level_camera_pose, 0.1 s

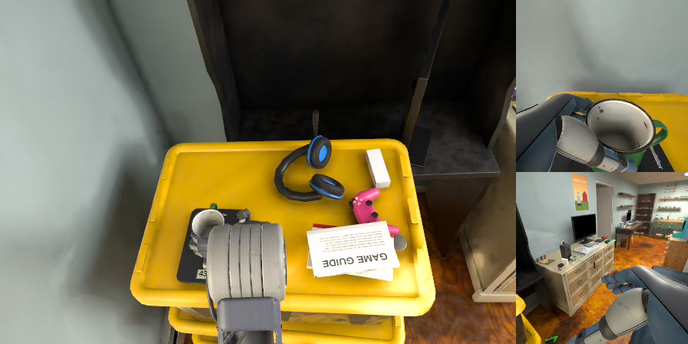R 223 559 -252, -7 65 76, 99 -3 11, 81, tips 13 -10 103, 18 89 104, 3 90 105, -11 90 102. L -223 862 470, -18 61 77, 97 0 23, 73, tips 14 2 105, 18 -85 105, 3 -82 105, -10 -77 102. Camera 1963, -9 79 60, 99 12 0
R556640187493565576599497511081t500500500i500500500m500500500r500500500 L444716368482561577597500523073t500500500i500500500m500500500r500500500

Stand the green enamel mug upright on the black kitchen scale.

L444716368482561577597500523076t499503500i500498500m499497500r500496500
